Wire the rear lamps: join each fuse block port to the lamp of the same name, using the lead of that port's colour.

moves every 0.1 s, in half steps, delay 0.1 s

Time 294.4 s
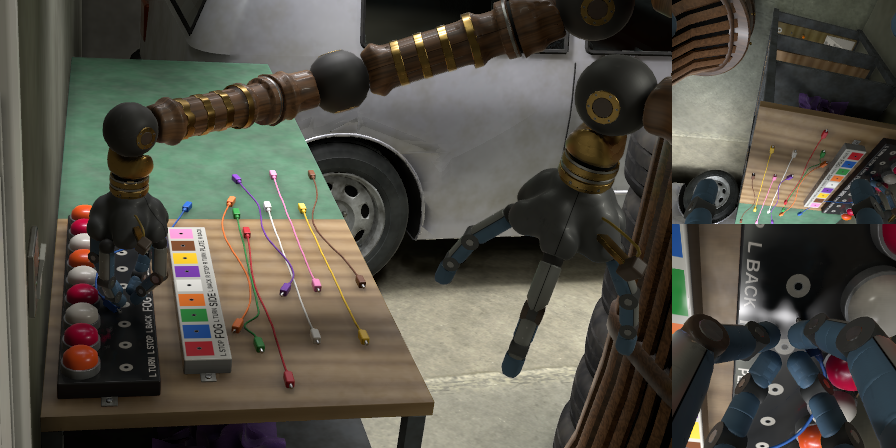C525 R434707616498600505408497539016t500482679i518500679m499518679r483500678e514631682 L571643511491598519465515407195t500610679i610500679m500390679r390500679e670571451

R503494503t500487500i514500500m500513500r486500500
R503494503t500487500i513500500m500513500r487500500
R502494501t500492500
R500494502m500505500r495500500
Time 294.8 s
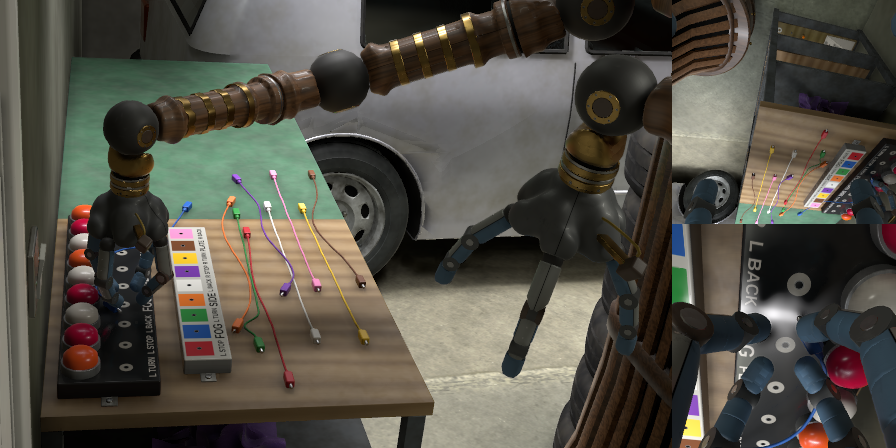C525 R434706616498600505408496539043t500468679i531500679m500530679r470500679e514631682 L571643512491598519465515407195t500610679i610500679m500390679r390500679e670571451

R500494502i502500500
R502492501
R502484501
R503474503
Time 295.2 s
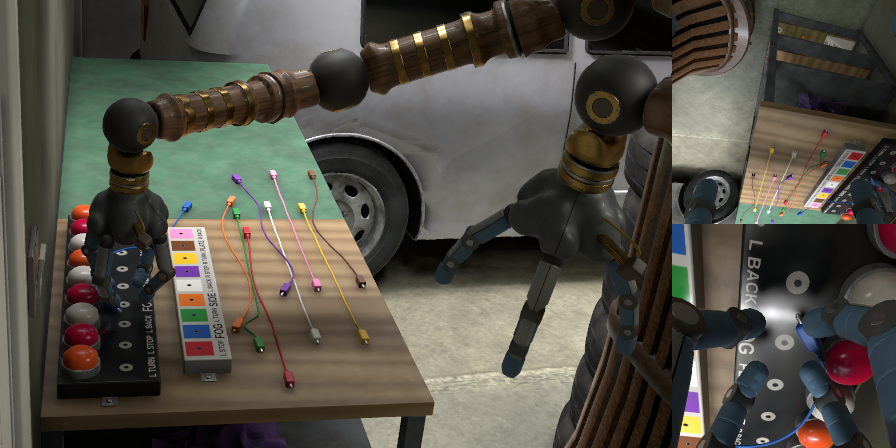C525 R434705616498600505408497539047t500467679i533500679m500534679r466500679e514631682 L571643511491598519465515407195t500610679i610500679m500390679r390500679e670571451

R503458503e490478500
R503448503e488472501
R501450504
R503464503
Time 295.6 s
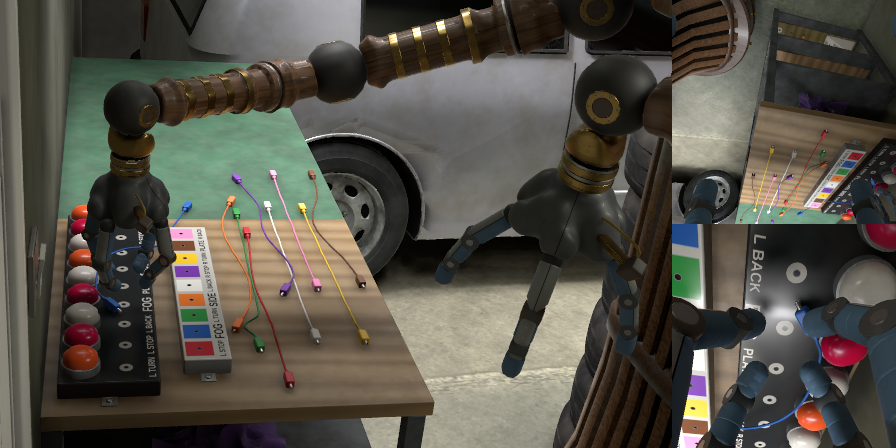C525 R434696616498600505408496539047t500467679i534500679m500534679r466500679e512626685 L571643512491598519465515407195t500610679i610500679m500390679r390500679e670571451

R502480501
hold
hold
hold
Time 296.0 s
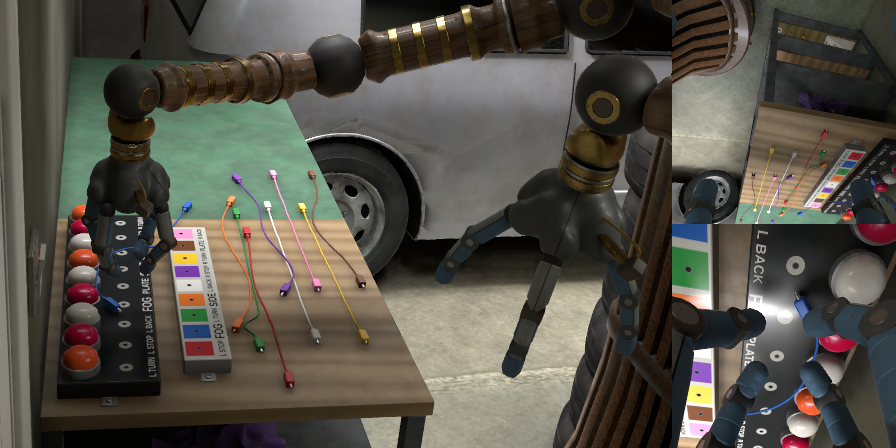C525 R434692616498600505408496539047t500467679i534500679m500534679r466500679e512626685 L571643511491598519465515407195t500610679i610500679m500390679r390500679e670571451

R502502500498492499500
R501508498495484497500
R502520493493476498500
R502530489493472498500
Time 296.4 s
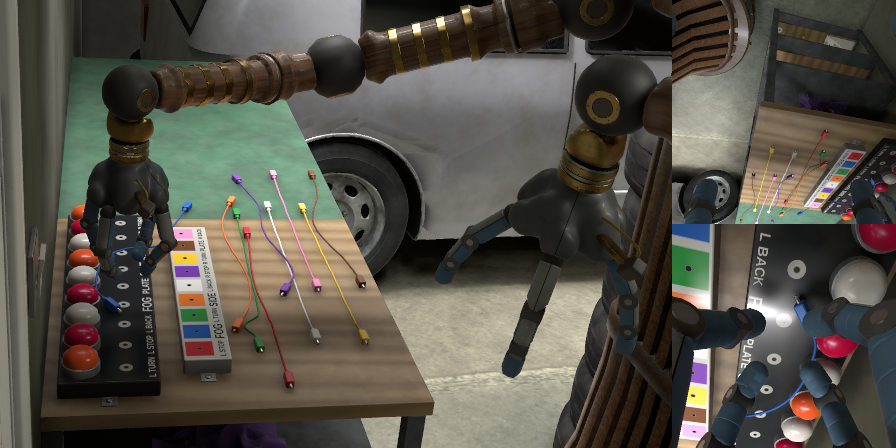C525 R434694615499600502405499532047t500467679i534500679m500534679r466500679e512626684 L571643512491598519465515407195t500610679i610500679m500390679r390500679e670571451

R501540485493470496500
R501542485491470496500
R502538489492472494500
R501530496493472496500
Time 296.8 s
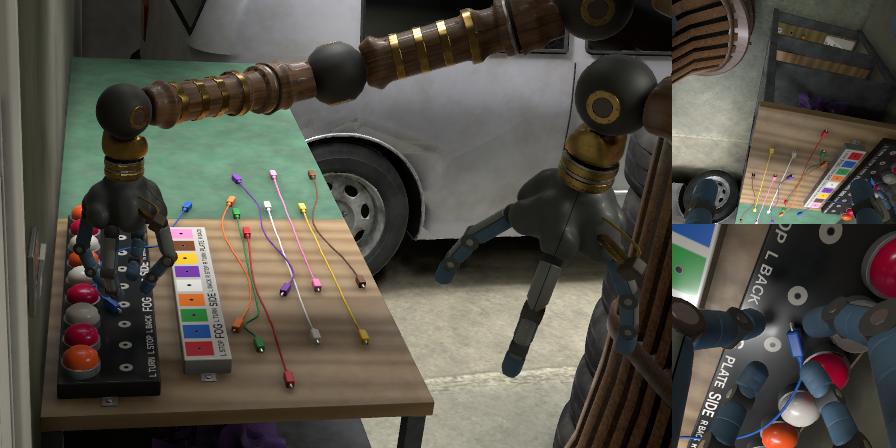C525 R434703611503600497401503510047t500467679i534500679m500534679r466500679e513629680 L571643511491598519465515407195t500610679i610500679m500390679r390500679e670571451

R500518500495478497500
R502512501495486497500
R502512501498494499500
R503514503
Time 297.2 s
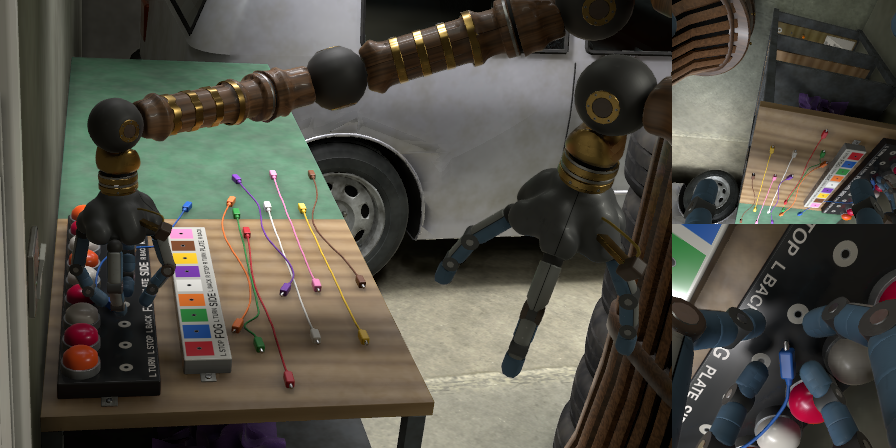C525 R434707610507600494400507495047t500467679i534500679m500534679r466500679e513629677 L571643512491598519465515407195t500610679i610500679m500390679r390500679e670571451

R502512501
R502508501
R503504503e496494493
hold
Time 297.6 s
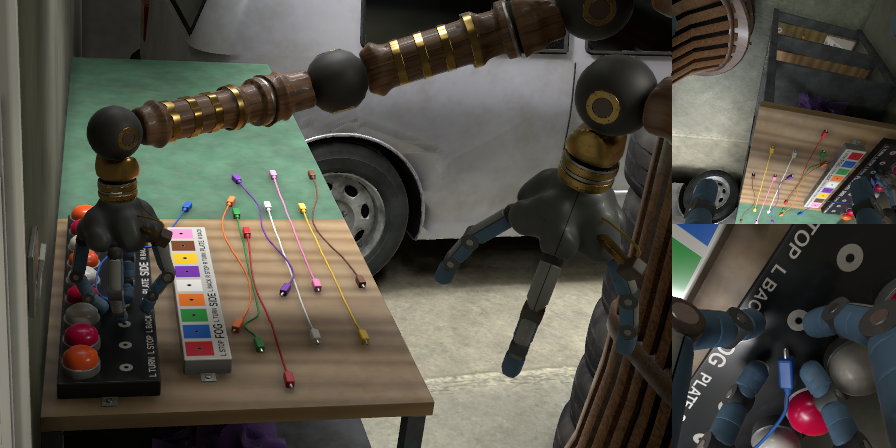C525 R434710610507600494400507495047t500467679i534500679m500534679r466500679e513630677 L571643511491598519465515407195t500610679i610500679m500390679r390500679e670571451

hold
hold
R499500502t500503500i497500500m500497500r502500500
R497502503t500505500i495500500m500495500r504500500
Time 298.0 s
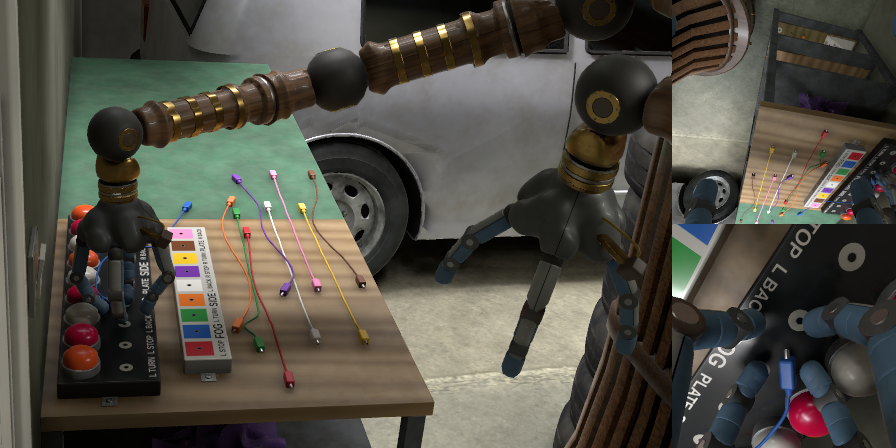C525 R434710610507600494400506495046t500467679i533500679m500533679r466500679e513629677 L571643512491598519465515407195t500610679i610500679m500390679r390500679e670571451

Rt500505500r504500500
R497502505t500505500i495500500m500495500r505500500
Rt500505500i495500500m500495500r505500500
R497500505t500505500i495500500m499496500r505500500
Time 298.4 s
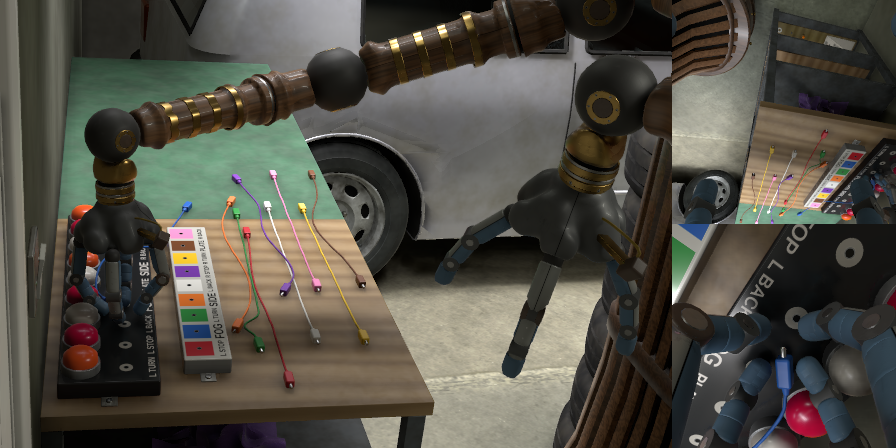C525 R433711610507600494400506495033t500474679i527500679m501526679r472500679e513629676 L571643511491598519465515407195t500610679i610500679m500390679r390500679e670571451

R497500505t500505500i495500500m499496500r505500500
R497500505t500505500i495500500m499496500r505500500
Rt500505500i494500500m498496501r505500500
R501500504t500505500i494500500m498496501r505500500
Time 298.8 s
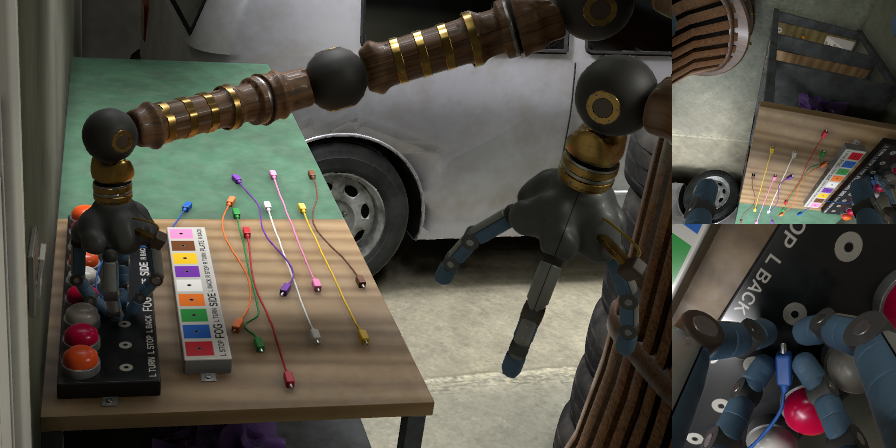C525 R432711611507600494400506495021t500480679i521500679m502521679r477500679e512628675 L571643511491598519465515407195t500610679i610500679m500390679r390500679e670571451

Rt500505500i494500500m498499500r505500500
Rt500505500i494500500m498501500r500500499
Rt500505500i494500500
Rt500505500i494500499r499500499
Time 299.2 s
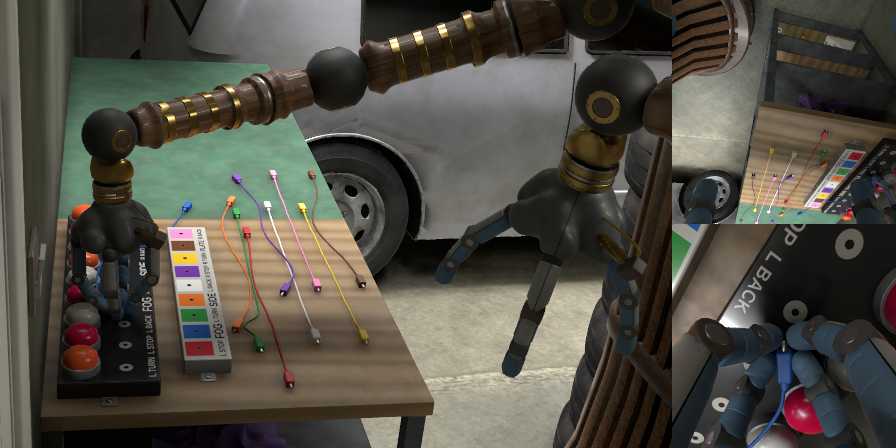C525 R432711611507600494400506495014t500486679i515500680m502520679r478500679e512628675 L571643512491598519465515407195t500610679i610500679m500390679r390500679e670571451

Rt500505500i493500499m498501500
Rt500495500i505500499m498497500r505501500
R505496503500508500500r506501500
R508494500500520500500t500494499m497497500r506501500
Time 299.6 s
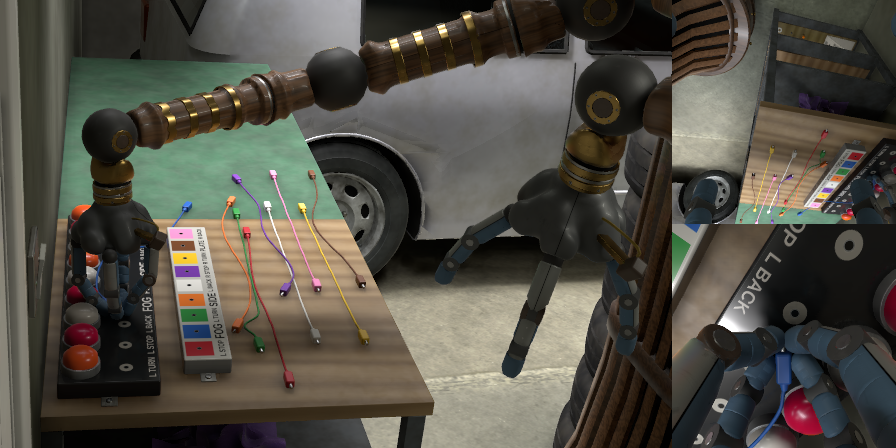C525 R432711611506600494400506497015t500485679i515501679m502520680r479499680e513629675 L571643511491598519465515407195t500610679i610500679m500390679r390500679e670571451

R513492495498528500500m497496499r506501499
R518490488498532500500r506501498
R520490481500534500500m496496498
R521494474500534500500m496496498r506502497
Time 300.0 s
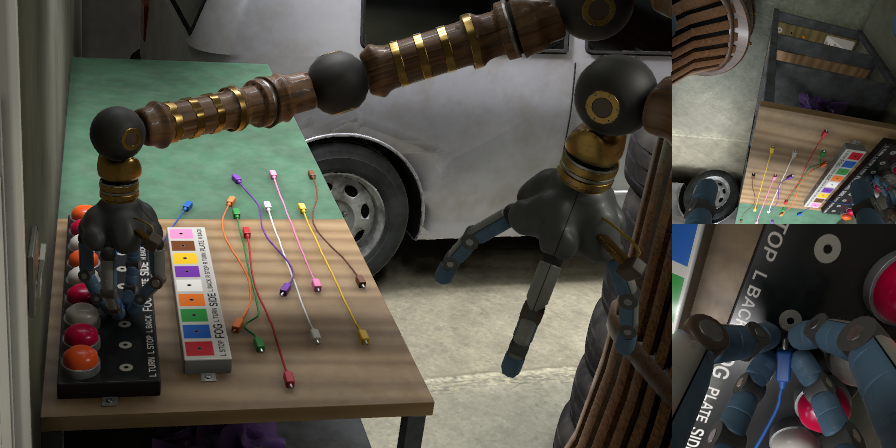C525 R435709608505600493402506521017t500482679i518500679m502519680r481498681e514632678 L571643512491598519465515407195t500610679i610500679m500390679r390500679e670571451

R520496473500534500500r506503497
R520498473500536500500m495496498e502504489
R520500473500536500500r506504496
R517502475500534500500m495495497
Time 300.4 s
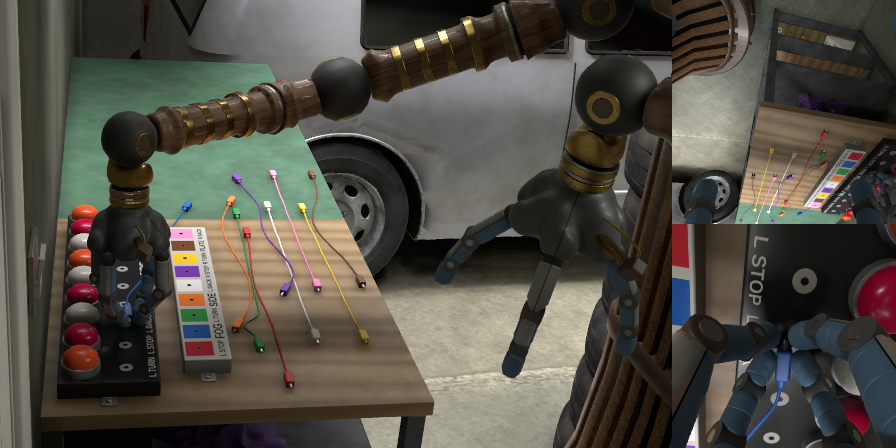C525 R438709601502600492412506546017t500482679i518500679m502519680r481498680e515634677 L571643511491598519465515407195t500610679i610500679m500390679r390500679e670571451

R516506480500534500500m494495497r507504496
R511506485498532500500r507505496
R506506492498524500500m494494497
R504506499500516500500m494494497
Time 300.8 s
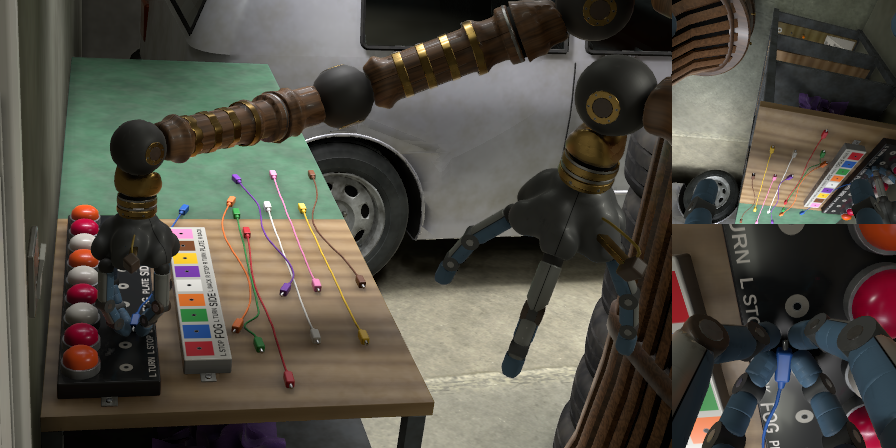C525 R440711597500600491424506565017t500482679i518500679m501519679r481498679e516637676 L571643511491598519465515407195t500610679i610500679m500390679r390500679e670571451

R504502501500508500500r507505496
Rm493494497r508506496
hold
hold
Rt500494500i506500500m493500497r501507496
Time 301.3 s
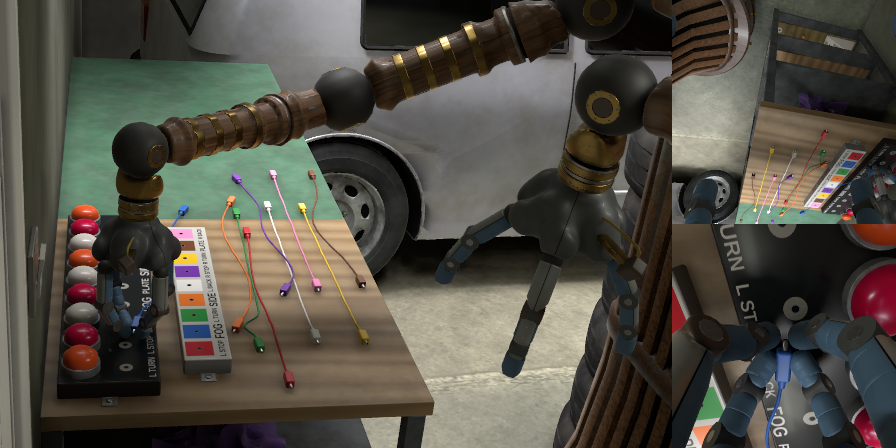C525 R441711597500600492427506568017t500482679i518500679m501519679r481499679e516637675 L571643512491598519465515407195t500610679i610500679m500390679r390500679e670571451

R502500501t500488500i512500500m492507497r494507496
R502498500t500485500i515500500m492514497r488506497
R501496498m495514498r488504498
R501492496m498511499r490502499
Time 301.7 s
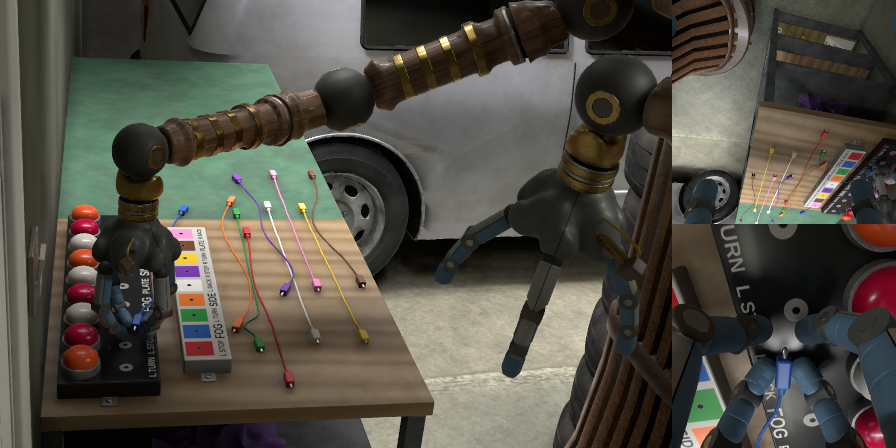C525 R441711597500600491427506568039t500469679i530500678m495528676r472504676e516637675 L571643511491598519465515407195t500610679i610500679m500390679r390500679e670571451

R503492495m504505502r495497502
R503488497m505500503r498495503
R502486500498500500500m505498502r500496503
R501482504490500500500m503498501
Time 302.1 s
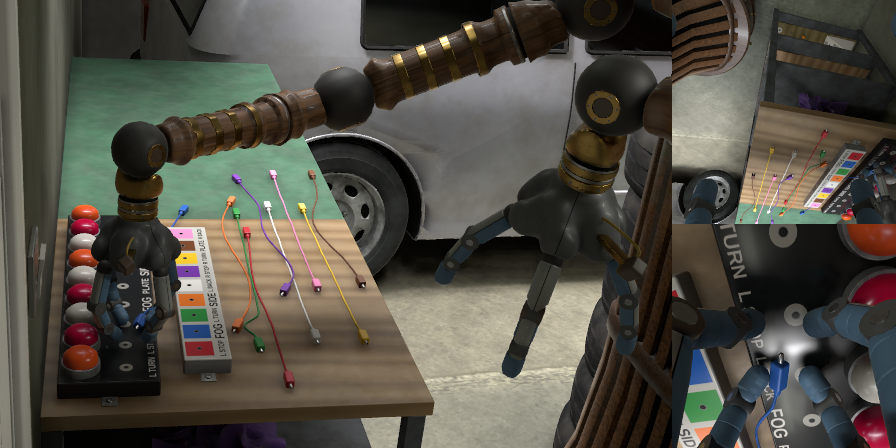C525 R441710595500600491427506568050t500466679i534500679m498536678r465501678e516636675 L571643511491598519465515407195t500610679i610500679m500390679r390500679e670571451

R502480510481500498500
R502472526475500498500r501499500e511516553
R500464541468500497500e517522570
R498466560465500498500e527534580
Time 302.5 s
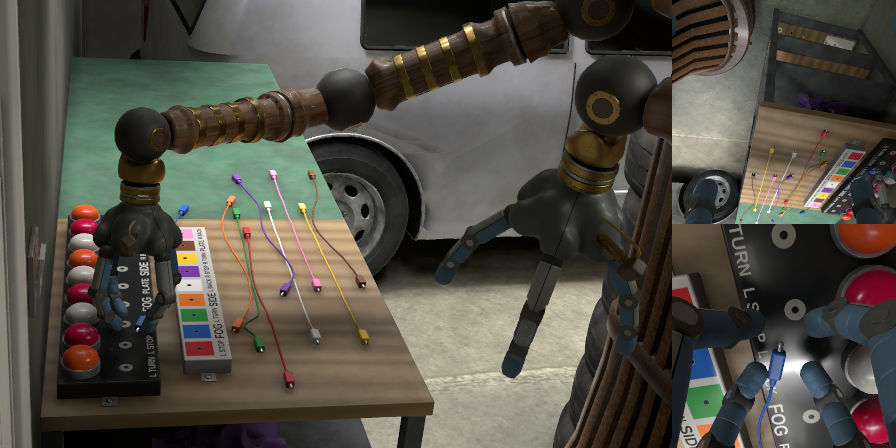C525 R441704598501597477427516566048t500466679i534500679m500534679r466500679e519641687 L571643511491598519465515407195t500610679i610500679m500390679r390500679e670571451

R499476574465500498500e535540578
R498484579465500498500e542542570
R497492575465500498500e543540558
R499498566467500498500e539536544
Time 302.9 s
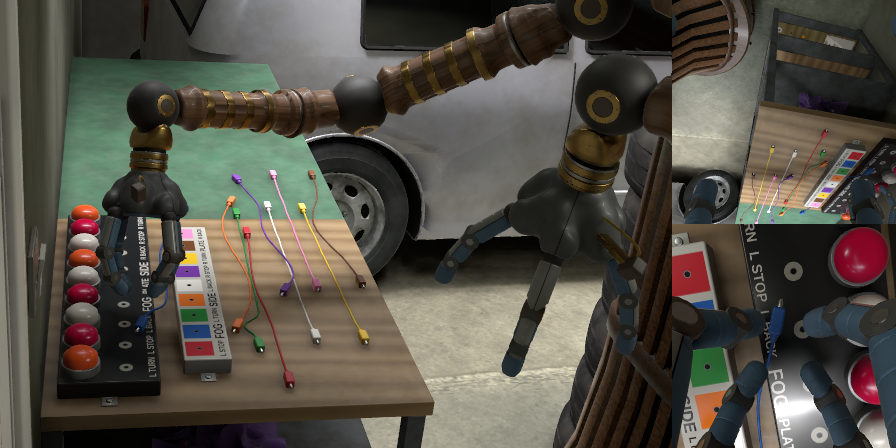C525 R440699612501588452427533560048t500466679i534500679m500534679r466500679e528650703 L571643512491598519465515407195t500610679i610500679m500390679r390500679e670571451

R499500554468500497500
R499502537475500498500
R502500524484500500500
R503500512492500500500
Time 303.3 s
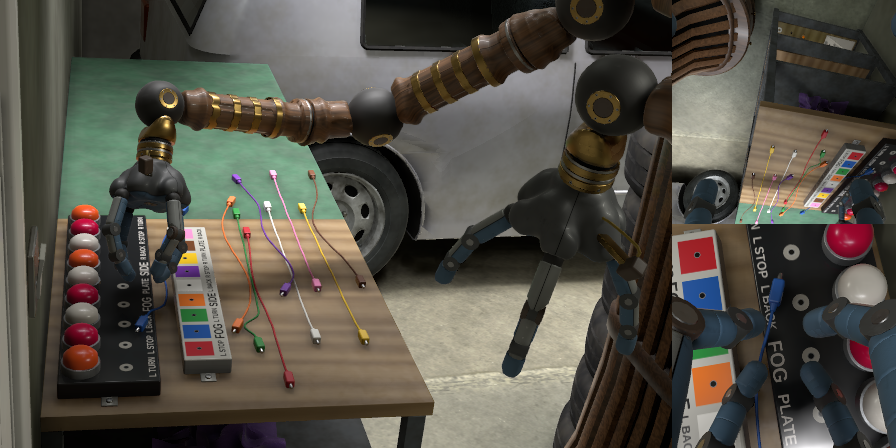C525 R440699622502576435428546551048t500466679i534500679m500534679r466500679e535656708 L571643512491598519465515407195t500610679i610500679m500390679r390500679e670571451

hold
hold
hold
R509498502500506500500
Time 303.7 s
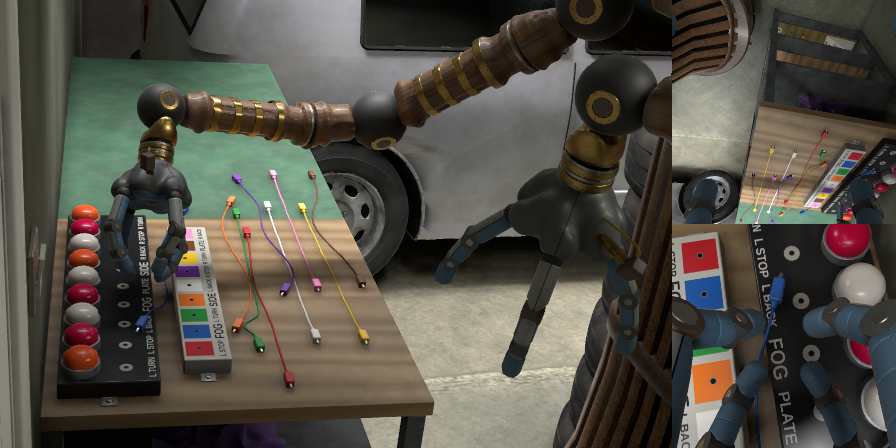C525 R440699622502574433428547550048t500466679i534500679m500534679r466500679e535656708 L571643511491598519465515407195t500610679i610500679m500390679r390500679e670571451

R515496503500514500500
R523496503500520500500
R529496501500522500500
R525498502500518500500
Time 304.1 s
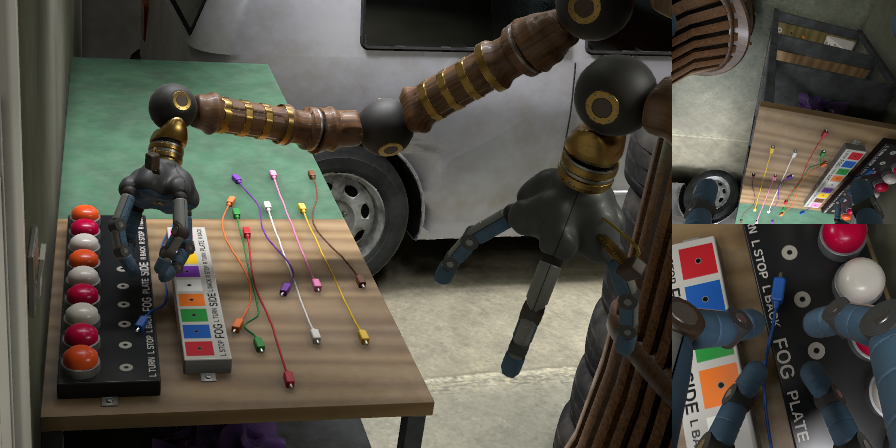C525 R443699622495575434434547558048t500466679i534500679m500534679r466500679e543663711 L571643512491598519465515407195t500610679i610500679m500390679r390500679e670571451

R517500502500512500500
hold
hold
hold
